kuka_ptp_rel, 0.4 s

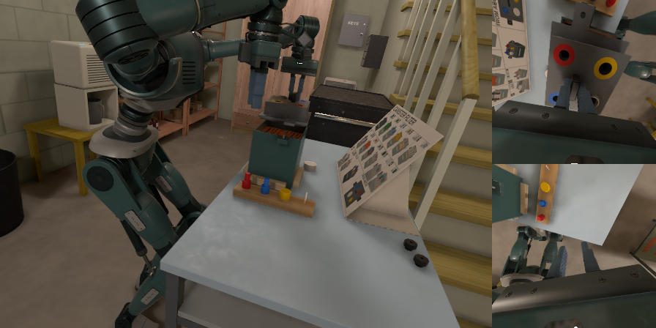R joints 132 72 -104 120 -65 107 34, 335 -315 315, 0 -1 -100, 26 -97 1, 28. L joints 104 15 -84 84 -78 101 -32, 465 22 284, 1 0 -100, -97 22 -1, 14. Torso joints 341. Base. Camera 333 -948 433, 0 92 -39, 99 5 13

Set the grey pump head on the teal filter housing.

R: PTP_REL {A1 0.12, A2 -0.07, A3 0.08, A4 -0.13, A5 0.14, A6 0.15, A7 0.00}
L: PTP_REL {A1 0.52, A2 -2.12, A3 -0.59, A4 -0.73, A5 0.76, A6 -0.51, A7 -0.35}
L: GRIP(0.0)
SET_torso({t1 -1.3})
